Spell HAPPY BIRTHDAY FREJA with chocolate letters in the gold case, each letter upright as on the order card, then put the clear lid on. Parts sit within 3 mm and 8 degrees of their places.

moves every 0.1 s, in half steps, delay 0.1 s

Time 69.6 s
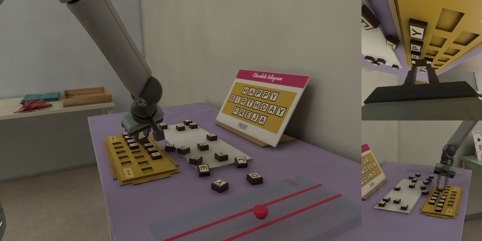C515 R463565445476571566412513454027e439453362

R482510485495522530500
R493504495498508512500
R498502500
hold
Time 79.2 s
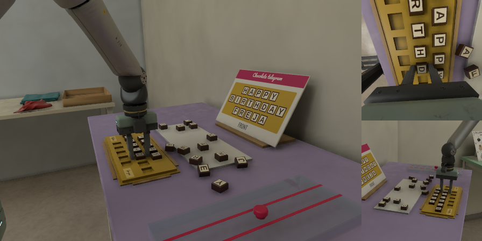C515 R465574431500600500593500537036e436455369

R517464505500520500500
R539474511500538500500
R562484516500558500500
R580488521500576500500
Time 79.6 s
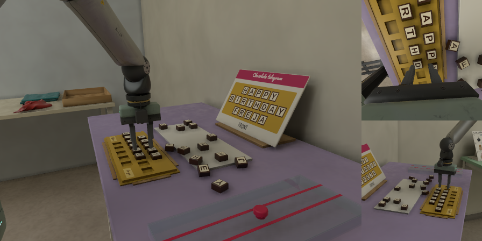C515 R471567432500600500599500517036e436455369

R587492525500584500500
R587494525500586500500
R587498523500586500500
R587502523500584498500
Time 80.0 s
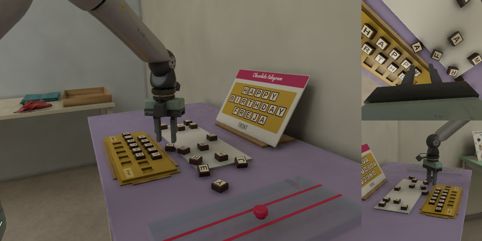C515 R493565438499600500585500447036e442464377

R587506525500584498500
R584508522500582498500
R568514517500566500500
R548518514502548500500
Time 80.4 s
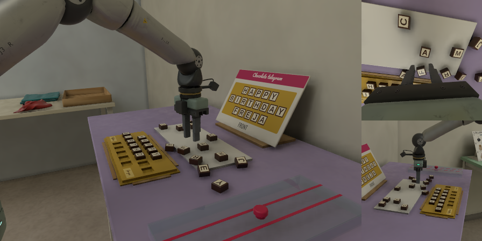C515 R509567442500600499545500411036e449478384

R525514506502526498500
R508504501
hold
hold
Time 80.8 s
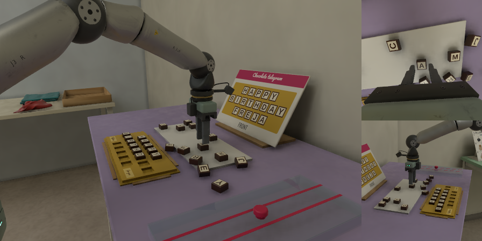C515 R513569443500600500530500405036e450481385

R500512500
R500524500
R500526500
R500518500
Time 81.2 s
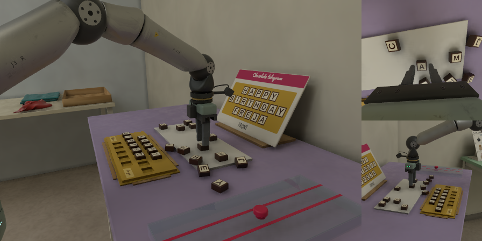C515 R513572443500600500530500405036e451482386

hold
hold
R500500500
hold
R500500500498500500488
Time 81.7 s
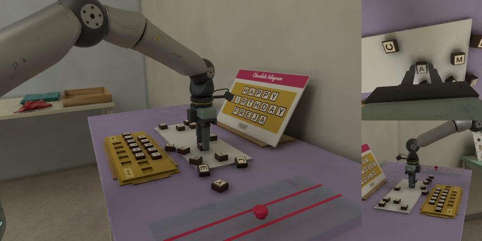C515 R513574443500600500530500405036e451483386

hold
hold
hold
R500498500500500500496
R500478500
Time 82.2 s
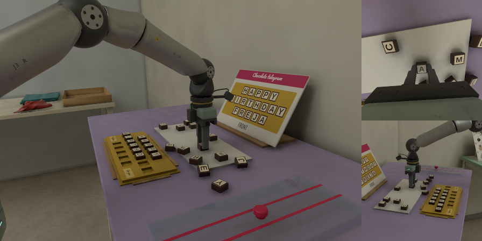C515 R513574443500600500530500405027e451483386

R498458500
R480458488
R455468476500498500500
R427478464500496500500
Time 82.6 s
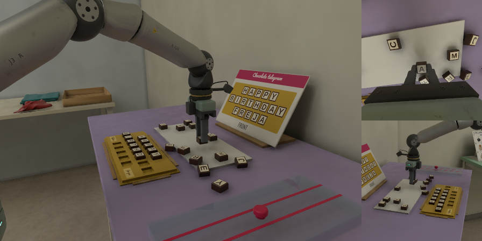C515 R510566442500600500530500405027e447474383

R409486452500496502500
R401492447500496502500
R399496447500496500500
R399504447498496500500
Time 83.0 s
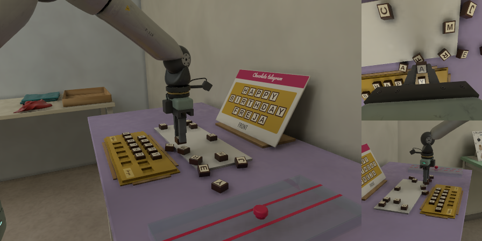C515 R490564432500600500533500406027e434457375

R403510449498494502500
R424518459
R446522471500498500500
R470516485
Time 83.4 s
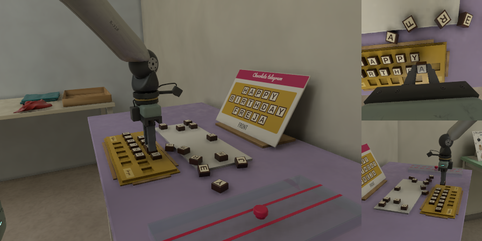C515 R472567421500600500536500407027e425449369

hold
hold
hold
R502516502
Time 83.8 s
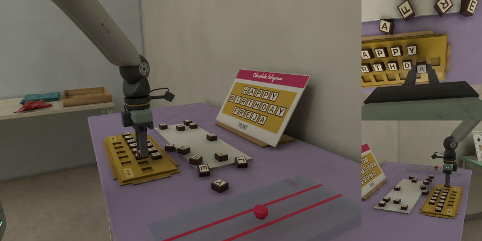C515 R469568420500600500537500407027e425449369

R502530502500500502500
R500532500
R500524500
R500514500
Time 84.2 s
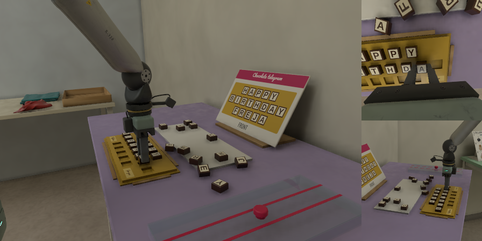C515 R469573420499600500537500407027e427452372

hold
hold
hold
R500500500500500500510
R500500500500500500509
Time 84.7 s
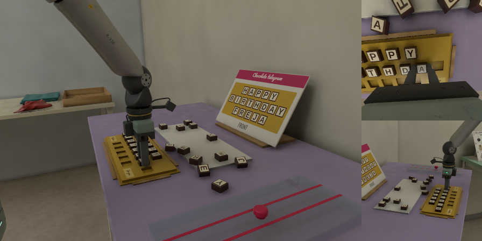C515 R469575421500600500537500407027e428452372

hold
hold
R500496500
R500480500
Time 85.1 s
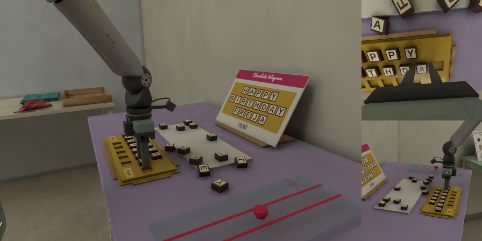C515 R469574421500600500537500407036e428452372

R502466498500502500500
R518466487500512500500
R539474472500528500500
R564482456500546500500
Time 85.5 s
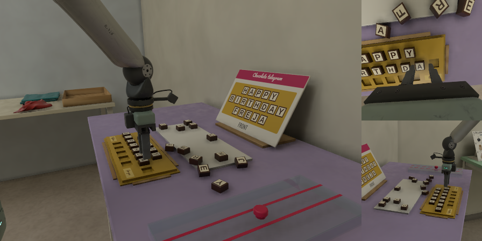C515 R474568418500600500527500404036e426449368

R581486442500558500500
R589492438500564500500
R587496438500564500500
R589498440500564500500
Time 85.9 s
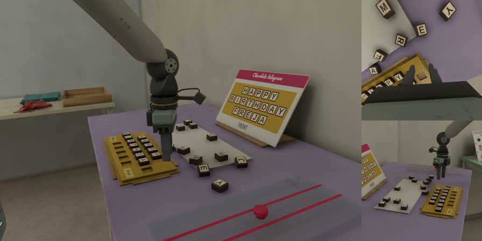C515 R492565404499600500480500402036e432451366

R589500438500564500500
R587506438500564498500
R585508441500562498500
R569514453500550500500
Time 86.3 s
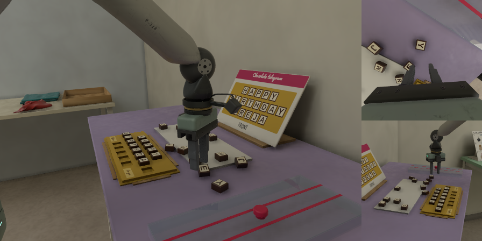C515 R511566391500600501436500423036e441456366

R550518466500536500500
R525512482498518500500
hold
R500500500500500498500
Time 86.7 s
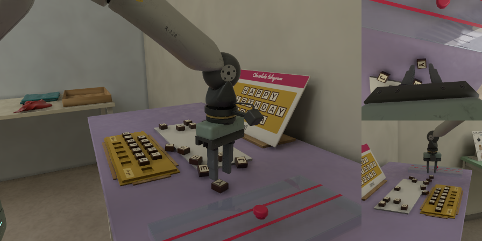C515 R518569386499600500424499435036e446460366

hold
hold
R500516502
R500532500
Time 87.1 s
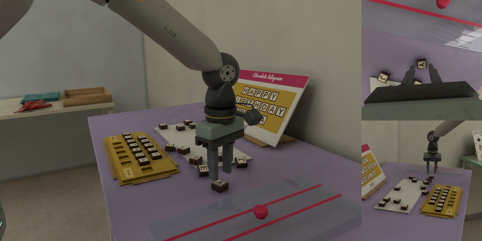C515 R518570386500600500424500435036e446460367

R500534500
R498524500
R498512500
R500504500
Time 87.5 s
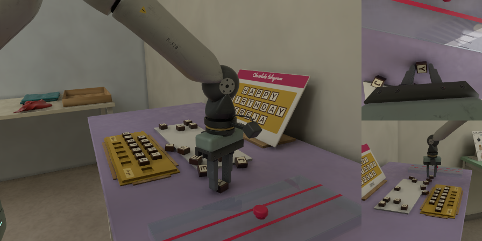C515 R518576386500600500424500435036e448462368

hold
hold
R500500500500500500488
hold
hold
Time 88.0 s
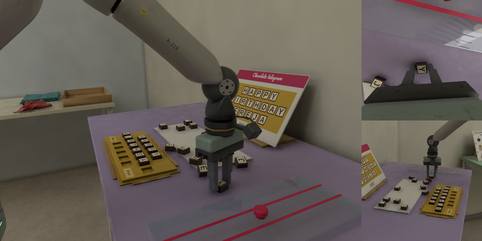C515 R518576386500600500424500435027e448462368

hold
R500484500500500500496
R500456500
R495446503500490500500
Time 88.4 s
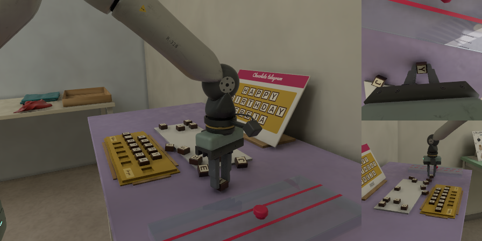C515 R518571386500600500424500435027e446460367

R485462508500474500500
R473480514500454500500
R462488520500434500500
R458490523500422502500
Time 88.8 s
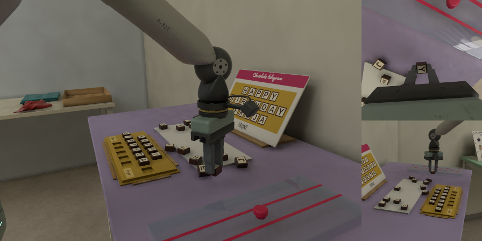C515 R513565389500600500450501413027e442455363

R456492523498420502500
R456494523500420500500
R455494525500420500500
R455496525500420502500
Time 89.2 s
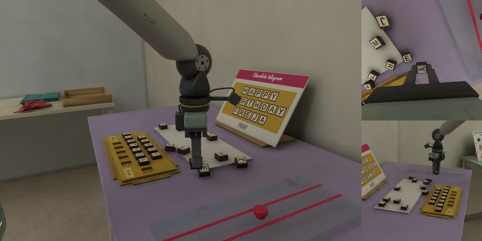C515 R503564394500600500510500401027e438451360

R455498525500420502500
R456498523500420500500
R456500523500420500500e485488493
R455502525500420500500e487490496
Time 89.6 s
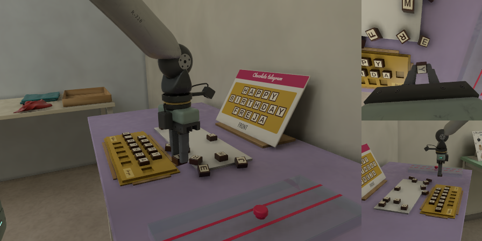C515 R491564400500600500572500430027e436449358

R455504525500418500500
R456504523500418500500
R456506523500420502500
R455506525500420502500
